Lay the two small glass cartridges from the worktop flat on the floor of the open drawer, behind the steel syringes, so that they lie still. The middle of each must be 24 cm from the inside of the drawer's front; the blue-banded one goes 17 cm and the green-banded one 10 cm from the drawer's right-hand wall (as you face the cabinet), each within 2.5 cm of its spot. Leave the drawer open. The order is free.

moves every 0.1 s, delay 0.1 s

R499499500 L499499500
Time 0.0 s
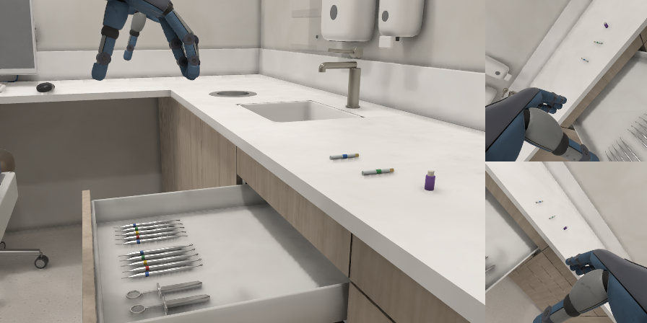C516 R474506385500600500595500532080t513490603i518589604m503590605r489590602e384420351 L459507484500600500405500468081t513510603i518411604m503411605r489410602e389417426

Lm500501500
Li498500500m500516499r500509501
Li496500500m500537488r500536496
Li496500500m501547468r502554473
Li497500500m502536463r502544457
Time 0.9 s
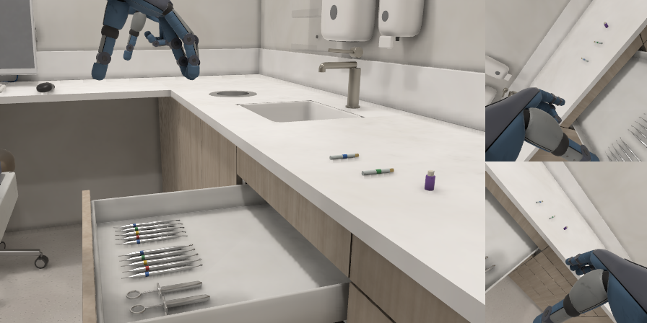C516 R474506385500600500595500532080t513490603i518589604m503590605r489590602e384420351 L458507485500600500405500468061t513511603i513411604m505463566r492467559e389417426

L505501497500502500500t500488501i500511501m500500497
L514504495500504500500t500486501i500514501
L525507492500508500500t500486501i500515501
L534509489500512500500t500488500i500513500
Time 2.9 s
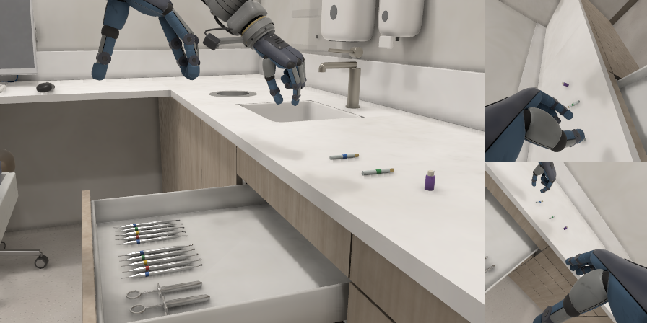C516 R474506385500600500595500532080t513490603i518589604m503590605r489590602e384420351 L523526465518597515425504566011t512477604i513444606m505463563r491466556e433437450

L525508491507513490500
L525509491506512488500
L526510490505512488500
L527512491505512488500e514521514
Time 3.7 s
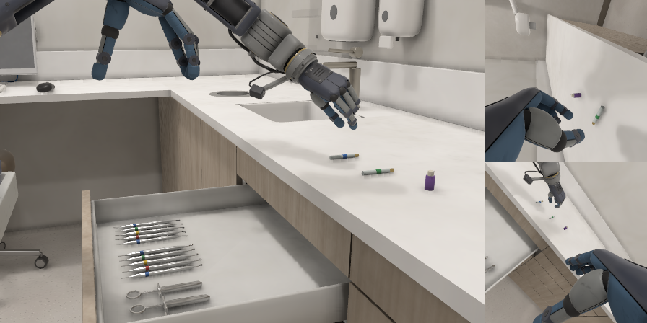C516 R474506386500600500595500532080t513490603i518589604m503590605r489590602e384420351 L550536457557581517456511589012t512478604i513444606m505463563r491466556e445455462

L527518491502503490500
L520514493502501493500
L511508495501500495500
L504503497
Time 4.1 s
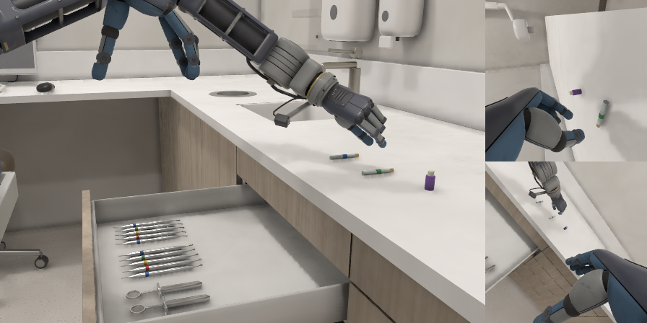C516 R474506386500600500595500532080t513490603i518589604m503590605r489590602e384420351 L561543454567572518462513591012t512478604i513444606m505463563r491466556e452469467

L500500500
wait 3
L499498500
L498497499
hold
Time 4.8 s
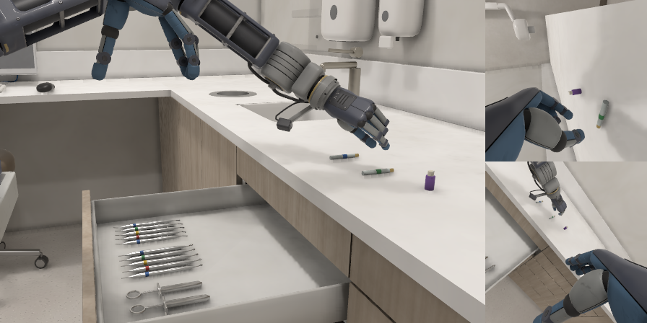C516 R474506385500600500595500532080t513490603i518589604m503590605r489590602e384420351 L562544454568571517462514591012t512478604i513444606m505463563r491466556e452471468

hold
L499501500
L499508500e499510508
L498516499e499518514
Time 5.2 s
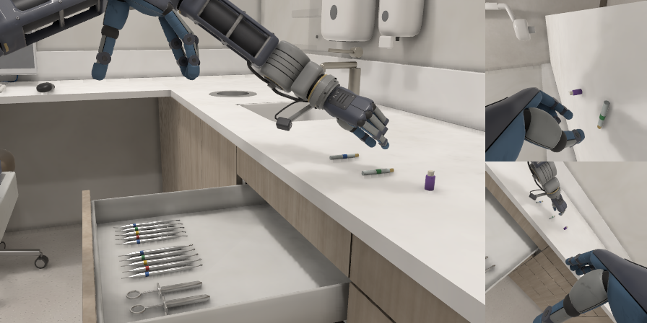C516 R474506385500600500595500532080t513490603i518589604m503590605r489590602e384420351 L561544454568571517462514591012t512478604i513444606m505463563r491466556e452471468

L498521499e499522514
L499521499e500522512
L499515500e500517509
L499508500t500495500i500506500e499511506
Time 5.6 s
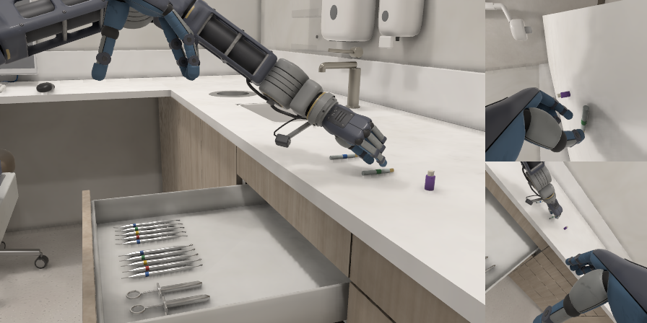C516 R474506385500600500595500532080t513490603i518589604m503590605r489590602e383420351 L561553454568571517462514591012t512478604i513444606m505463563r491466556e452480474

R499500499 L499506500e500510505
L499505499t500495500i500506500e500508504
L499504499t502495500i501507500
L499503499t503495500i501506500
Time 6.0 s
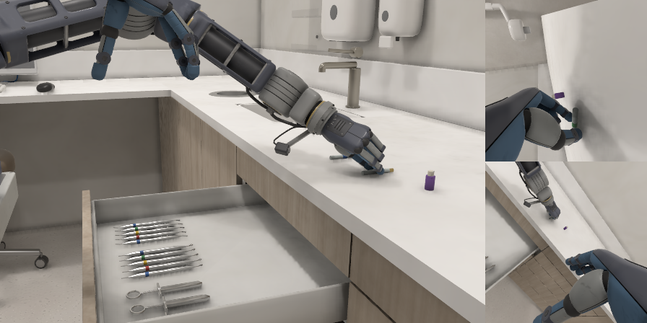C516 R474506385500600500595500532080t513490603i518589604m503590605r489590602e384420351 L561555454568571518462514591005t509474604i513449606m505463563r491466556e451483476

Lt504495500i501507499
Lt504494500
Lt504495500
Lt504495499i501508498m500500499r500500499
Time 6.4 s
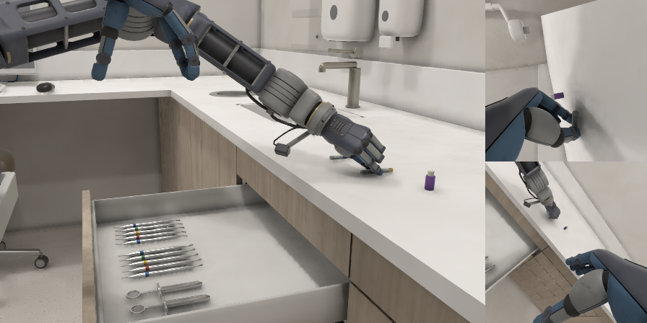C516 R474506385500600500595500532080t513490603i518589604m503590605r489590602e384420351 L561556454568571518462514591000t509471605i513453606m505463563r491466556e451484477

Lt504491497i502512496m500500497r500500498
Lt505488495i503515494
Lt505488496m500500497r500500498
Lt504488496i503515494m500500497r500500498
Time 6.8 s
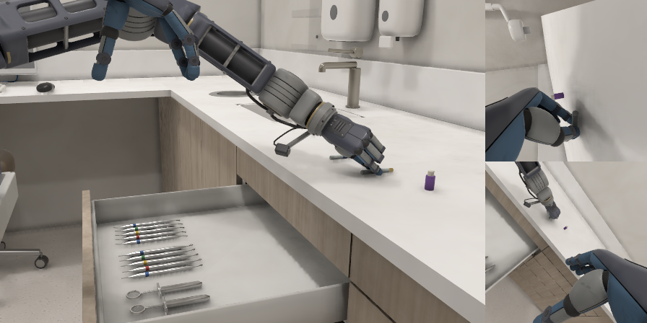C516 R474506385500600500595500532080t513490603i518589604m503590605r489590602e384420351 L561556453568571517462514591000t509470604i514454606m505463561r491466554e451484477

Lt503490497i501514495r500500498
Lt503492498i500512496m500500497r500500498
L498504500t503494499i499510497r500500498
L499498500i501509497m500500497r500500498e500500500
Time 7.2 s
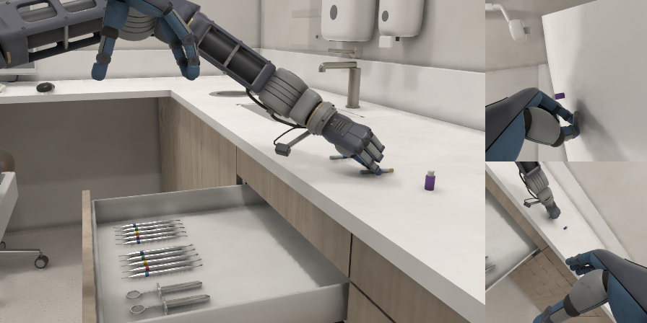C516 R474506385500600500595500532080t513490603i518589604m503590605r489590602e384420351 L561555453568571517462515591000t509469604i514455606m505463557r491466552e451484477

L499493500t504494499i501508498m500499499r500499498e498497501
L498484500i501506498e496490500
L497477499t503493498i501504499m500500501r500499500e494485500
L492476497m500501502r500500501e491483502
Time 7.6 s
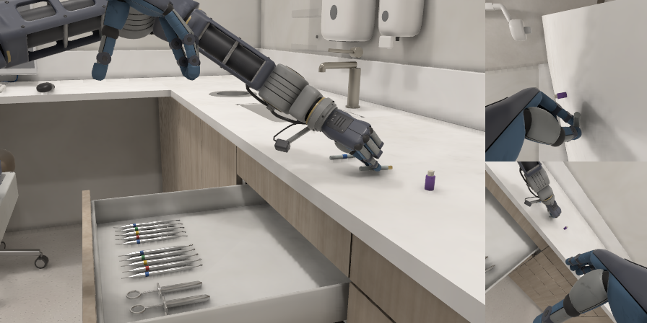C516 R474506385500600500595500532080t513490603i518589604m503590605r489590602e384420351 L561552454568571518462514591000t510472605i514456606m505463555r491465549e450482477

L488477496e488482504
L491486497m500500502r500501502e492490503
L497494498t501495499e498497501
hold
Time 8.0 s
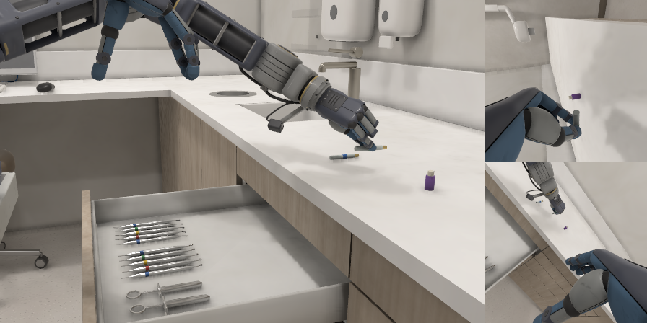C516 R474506385500600500595500532080t513490603i518589604m503590605r489590602e383420351 L557544452568571517462514591000t511471605i514455606m505464557r491465551e446475478

hold
Li500504499
Lm500500501
L493499498
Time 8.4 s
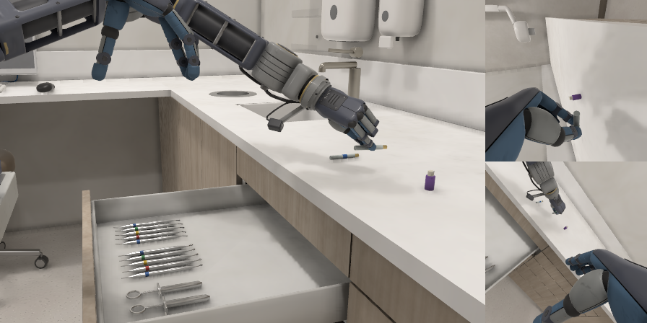C516 R474506385500600500595500532080t513490603i518589604m503590605r489590602e384420351 L557544452568571517462514591000t511472605i514456606m505463558r491466552e446475478

L483498496
L472497493500501500500e478499520
L461497489500502500500e471500525
L453496487500503500500e466497525
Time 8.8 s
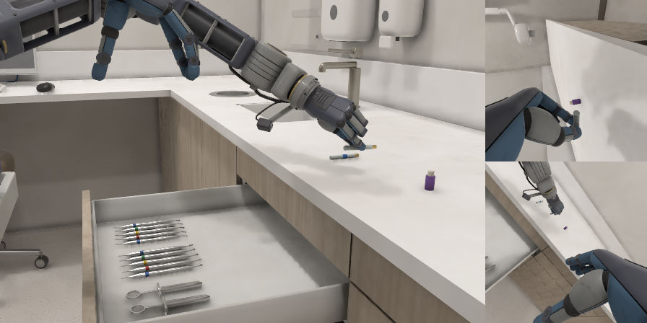C516 R474506385500600500595500532080t513490603i518589604m503590605r489590602e384420351 L551543451568571517462514591000t511472605i514455606m505463559r491466552e440475483

L448496487500504501500
L447499486500504501500
L448503486500503500500
L450511486500502500500
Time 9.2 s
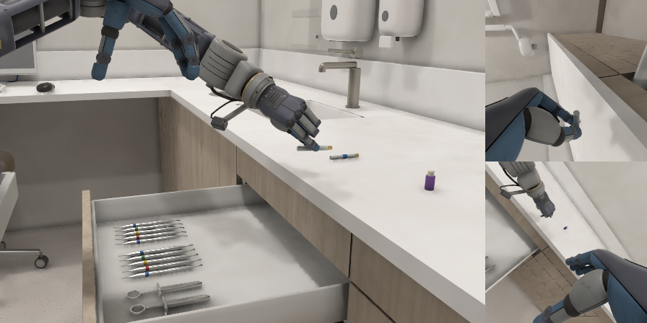C516 R474506385500600500595500532080t513490603i518589604m503590605r489590602e384420351 L529542444568572514467514593000t511472605i514455606m505463559r491466552e424474494

L453521487e475519518
L459531489
L468540491
L478546494
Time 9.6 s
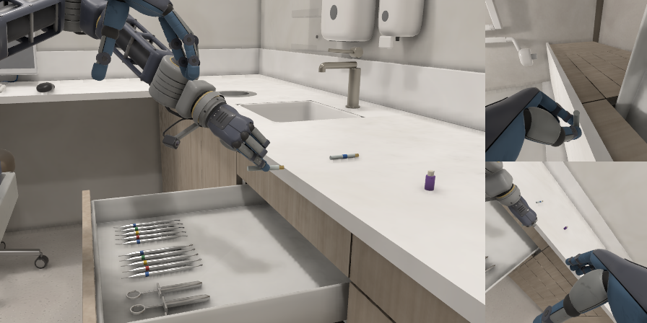C516 R474506385500600500595500532080t513490603i518589604m503590605r489590602e384420351 L508552439569572513468514594000t511472605i514455606m505463559r491466552e413483502

L487551497
L493553498500501501500e504547503
L497553498e506544499
L499553499
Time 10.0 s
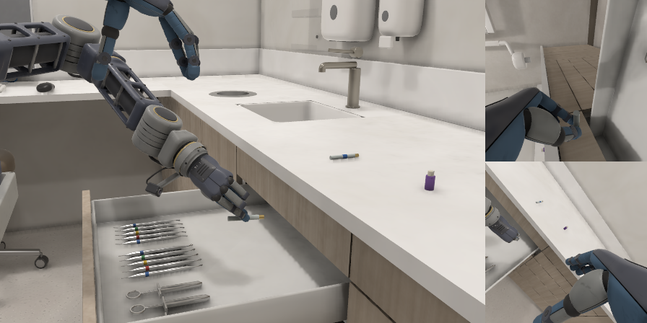C516 R474506385500600500595500532080t513490603i518589604m503590605r489590602e384420351 L502574437568572512469514594000t511472605i514455606m505463559r491466552e411505506

L499553500
L499547500
L500539500
L500529500e500524494
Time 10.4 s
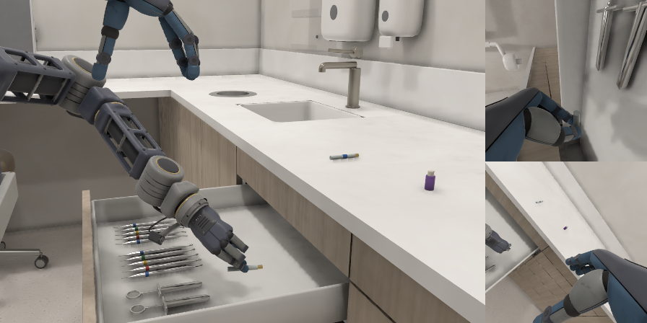C516 R474506385500600500595500532080t513490603i518589604m503590605r489590602e384420351 L502597437568572512469514594000t511472605i514455606m505463559r491466552e411525504

L499519500e501513496
L499511500e501506498
L499507500
L500504500
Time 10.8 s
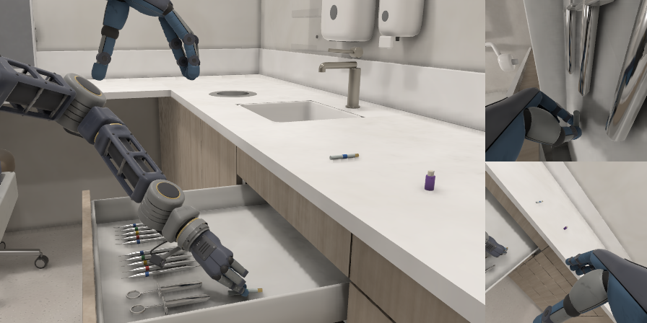C516 R474506385500600500595500532080t513490603i518589604m503590605r489590602e384420351 L502607437568572512469514594000t511472605i514455606m505463559r491466552e411533502

hold
hold
Lt501496499
L499500500t500499500i500501500
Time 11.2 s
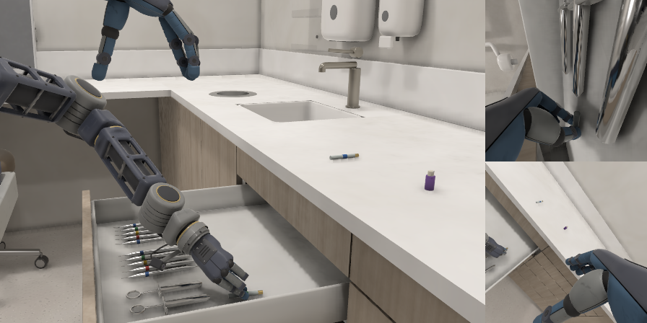C516 R474506385500600500595500532080t513490603i518589604m503590605r489590602e384420351 L502608437568572512469514594000t510471605i514455606m505463559r491466552e411534502

Lt500501500i500499500
Lt501503500i500497500
L500500499t501505500i499495500
Lt503511500i499485499m500500502r500500502
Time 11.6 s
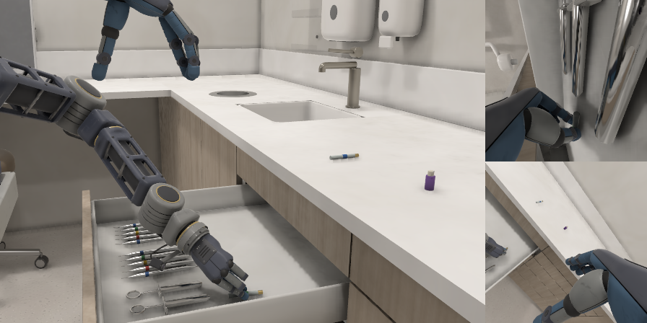C516 R474506385500600500595500532080t513490603i518589604m503590605r489590602e384420351 L502609437568572512469514594002t509473605i514455606m505463559r491466552e411534502

Lt504511499i498483497r500500503
Lt505511499i499490498m500500503
Lt507508500i500498500r500500502
Li500503501
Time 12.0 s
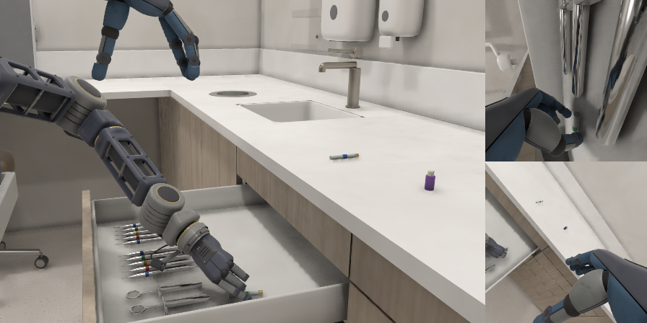C516 R474506385500600500595500532080t513490603i518589604m503590605r489590602e384420351 L502608437568572512469514594016t509480603i512440604m505463561r491466554e412534502

Lt507505501
Lt508505501
hold
Lt508504502
Lt509504502
hold
Lt510503501
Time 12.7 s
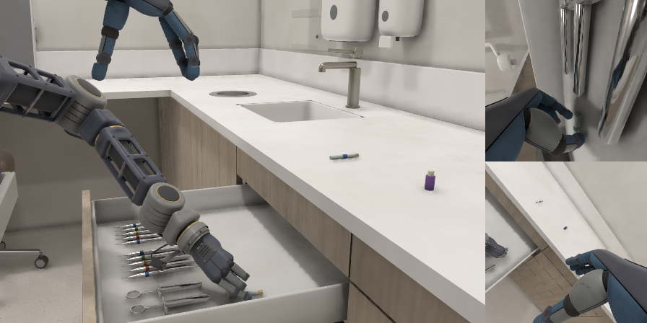C516 R474506385500600500595500532080t513490603i518589604m503590605r489590602e384420351 L502608437568572512469513594016t511481604i513443605m505463562r491466555e412534502

L499501500t510503501
L499498500
L499494500t510503501
L499486500
L499477500
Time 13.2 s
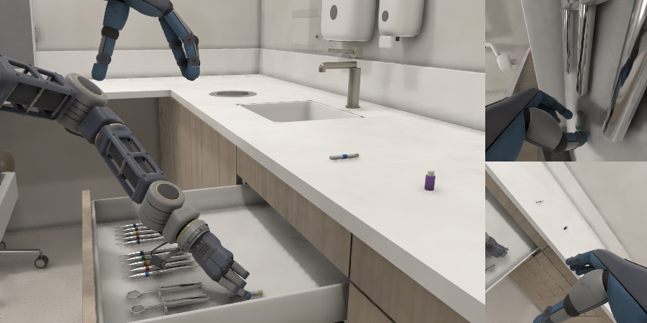C516 R474506385500600500595500532080t513490603i518589604m503590605r489590602e384420351 L502607437568572512469513594017t516483605i513443605m505463562r491466555e412532502

L499465499t496496500
L500456499t493494500
L500450500t493494499
L499447500
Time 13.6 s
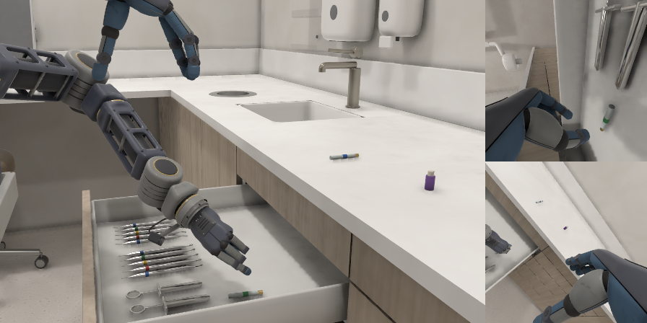C516 R474506385500600500595500532080t513490603i518589604m503590605r489590602e384420351 L502593437568572512469514594015t517481605i513443605m505463562r491466555e414518505

L500446499e498450500
L500447500
L502448502
L506448505
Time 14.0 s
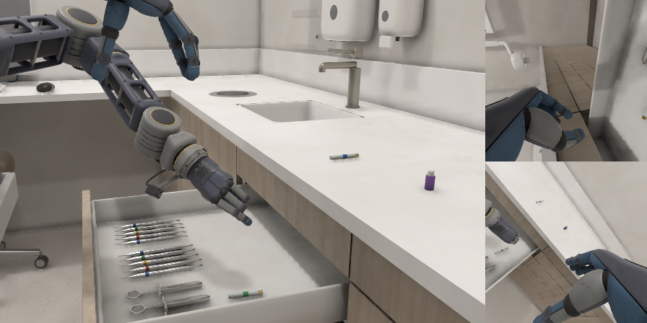C516 R474506385500600500595500532080t513490603i518589604m503590605r489590602e384420351 L502569437568572512469514594012t513477604i513443605m505463562r491466555e414495505

L512450509
L517453515500499499500
L524460520
L531469525500499499500
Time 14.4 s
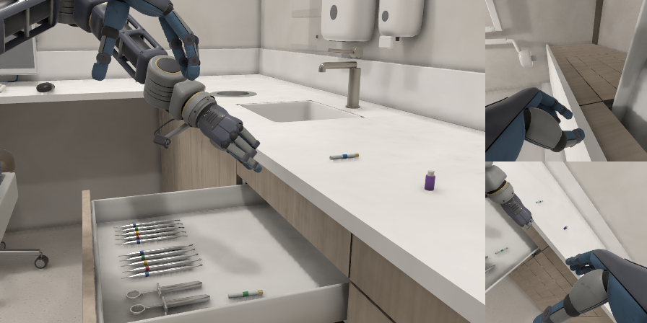C516 R474506385500600500595500532080t513490603i518589604m503590605r489590602e384420351 L507547441568572513468514594012t513477604i513443605m505463562r491466555e411475500

L535478529500498499500
L538486532
L539494533500499500500
L539499533500498500500e524511495
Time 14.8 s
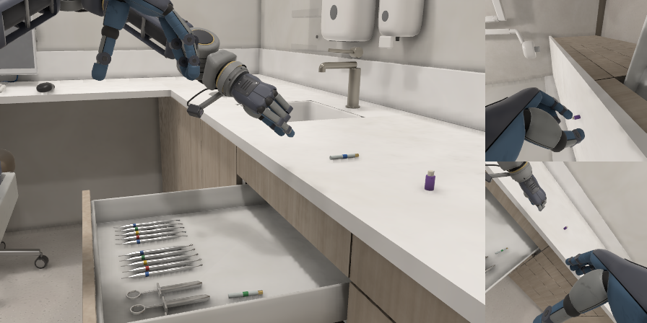C516 R474506385500600500595500532080t513490603i518589604m503590605r489590602e384420351 L522537454568572514466514593012t513477604i513443605m505463562r491466555e414471497

L539501533e526513494
L539503532501498499500
L536508530
L532512527
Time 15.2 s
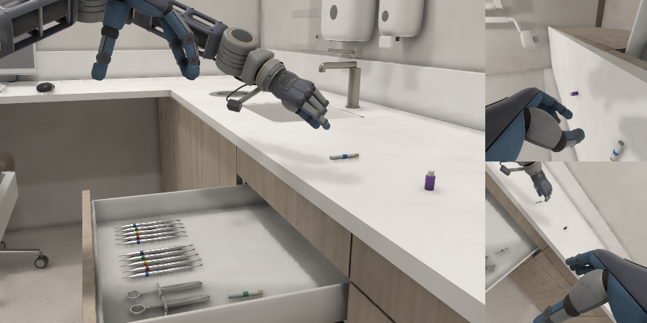C516 R474506385500600500595500532080t513490603i518589604m503590605r489590602e384420351 L540538469568572515464514592012t513477604i513443605m505463562r491466555e426477495

L524512521
L516511514
L508506507
L502501502500499500500
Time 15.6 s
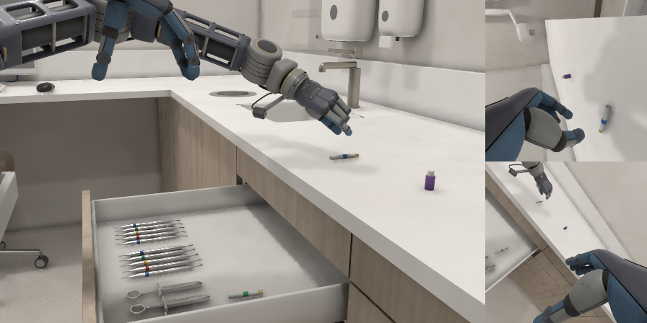C516 R474506385500600500595500532080t513490603i518589604m503590605r489590602e384420351 L551544479568571516464514592012t513477604i513443605m505463562r491466555e435487492

hold
hold
L500508499500499499500
L500517498500498499500
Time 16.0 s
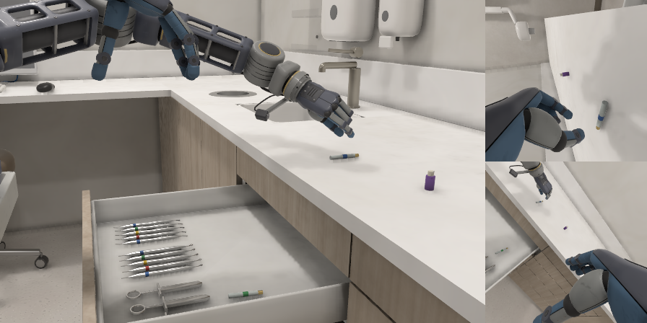C516 R474506385500600500595500532080t513490603i518589604m503590605r489590602e384420351 L552544480568572516463514592012t513477604i513443605m505463562r491466555e436488492

L499520498500497500500
L499518499
L499514500
L499509500t500497500i501505500
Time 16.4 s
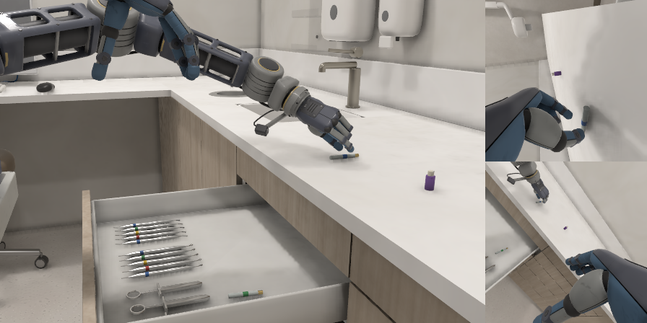C516 R474506385500600500595500532080t513490603i518589604m503590605r489590602e384420351 L552553479568571519460514591012t513477604i513443605m505463562r491466555e436493493

L499506500
L500506499t501497500i500505500
L500505499t502497501i500505500
Lt504497501i500505500
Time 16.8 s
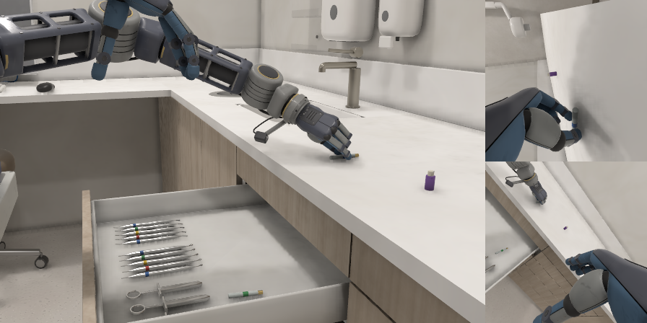C516 R474506385500600500595500532080t513490603i518589604m503590605r489590602e384420351 L552556480568571519460514591006t509474604i513448605m505463562r491466555e436495493

Lt505497501i501506500
Lt505495500i501507499
Lt504494500i501508499
Lt504493500
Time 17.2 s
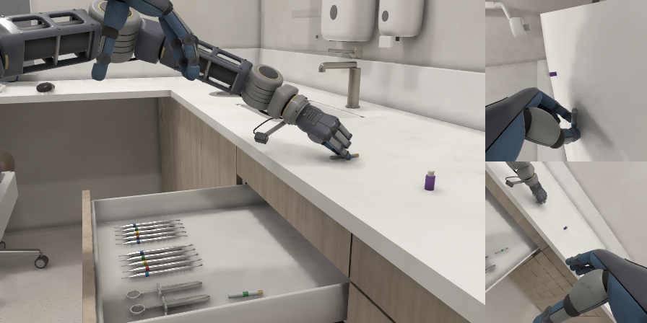C516 R474506385500600500595500532080t513490603i518589604m503590605r489590602e384420351 L552556479568571519460514591003t508472605i513450607m505463562r491466555e436496493

Lt504494500
Lt504496499i501508498
Lt505492497i502513496m500500498r500500498
Lt505488496i503516494m500500497
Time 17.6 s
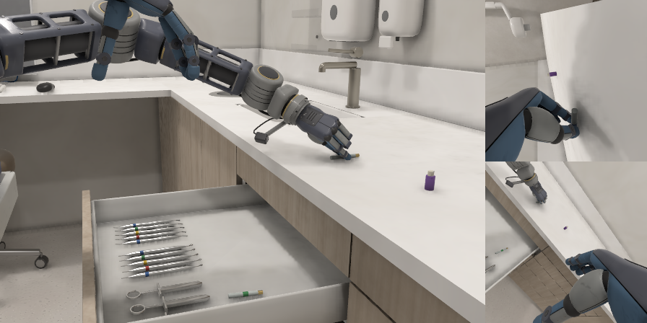C516 R474506385500600500595500532080t513490603i518589604m503590605r489590602e384420351 L552556479568571519460514591000t508469605i513452607m505463562r491466555e436496493

Lt505490497i503514495r500500498
L499502500t504493498i502512496m500500497r500500498
Lt503494498i501510496r500500498
L498499500t503495499i501509497m500500497r500500498
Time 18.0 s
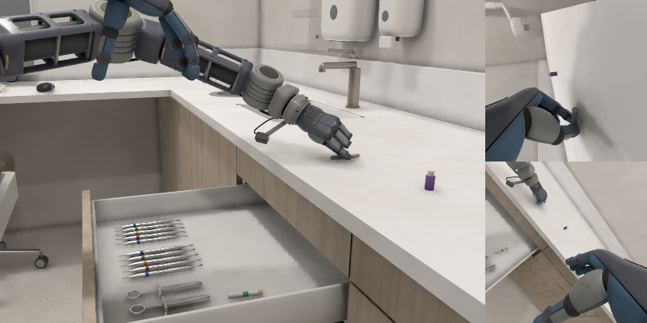C516 R474506385500600500595500532080t513490603i518589604m503590605r489590602e384420351 L553555479568571518460514591000t510468604i514452607m505463559r491466553e436496493

L499493501t503496499r500500498
L498484500i501507498r500499498
L496477499i501506498r500499499
L492475497t501495498m500500501
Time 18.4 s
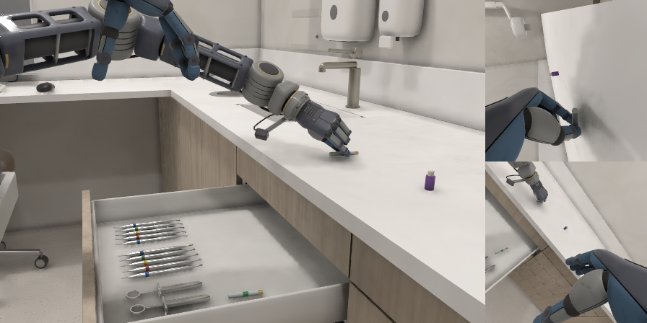C516 R474506385500600500595500532080t513490603i518589604m503590605r489590602e384420351 L552553479568571519460514591000t511470605i514454606m505463556r491466550e436493493

L489477495r500500501
L491486497i501505499m500500502
L497495499t501495499r500501501
hold
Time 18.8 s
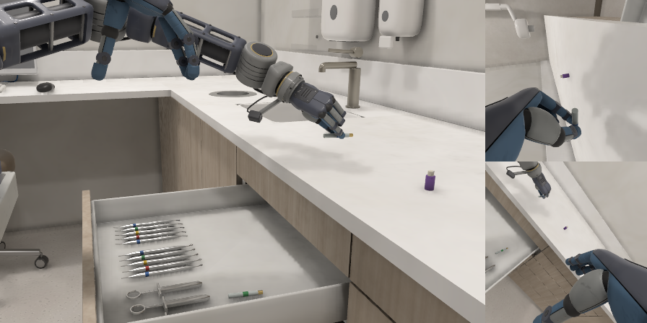C516 R474506385500600500595500532080t513490603i518589604m503590605r489590602e384420351 L549544478568571519460514591000t511471604i514454606m505463557r491465551e432485494

Lr500500501
L497499499
L489498495
L479497490500501500500
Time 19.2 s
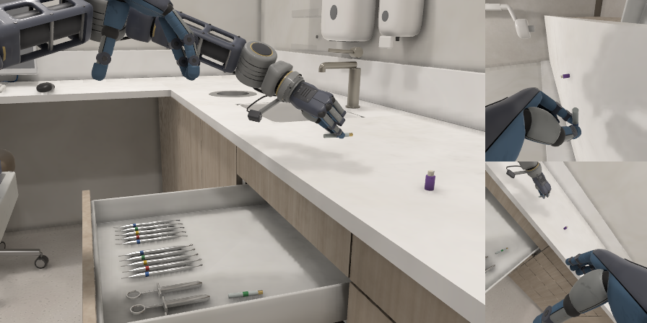C516 R474506385500600500595500532080t513490603i518589604m503590605r489590602e384420351 L548544478568571519460514591000t511471605i514454606m505463558r491466552e432485494

L467496486500502500500
L458496482500503500500
L453496479500504500500
L451497477500505501500
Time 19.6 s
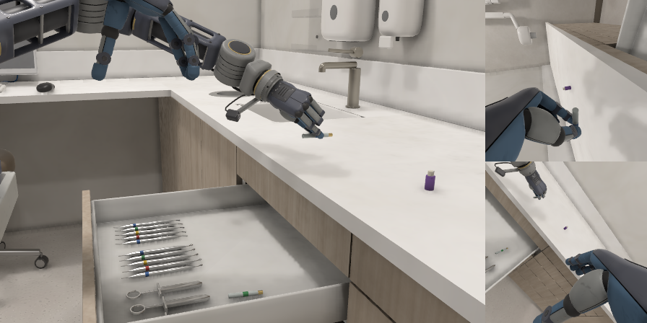C516 R474506385500600500595500532080t513490603i518589604m503590605r489590602e384420351 L535543472568571517463514592000t511471605i514454606m505463558r491465552e421480498

L451501477500504501500
L451506478500503500500
L454515479
L458525480
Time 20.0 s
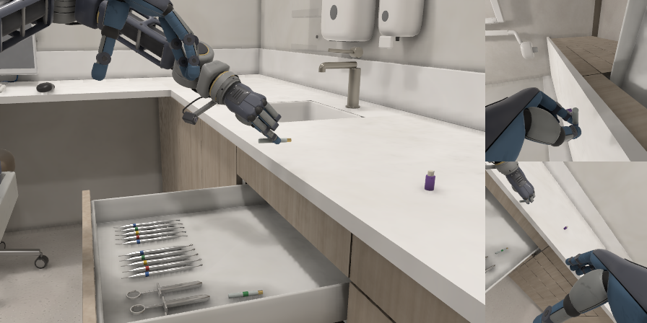C516 R474506385500600500595500532080t513490603i518589604m503590605r489590602e384420351 L514544462569571513468513594000t511471605i514454606m505463558r491465552e405476502

L466535484
L474543488
L483549492499500501500
L491552496
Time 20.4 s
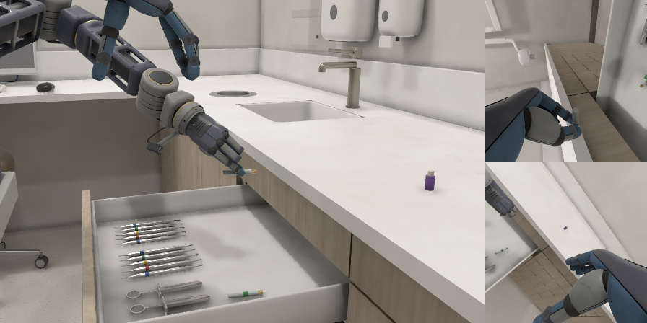C516 R474506385500600500595500532080t513490603i518589604m503590605r489590602e384420351 L498559455569571513468514594000t511471605i514454606m505463558r491465552e398487507

L496553498
L498553499
L499553500
L499551500
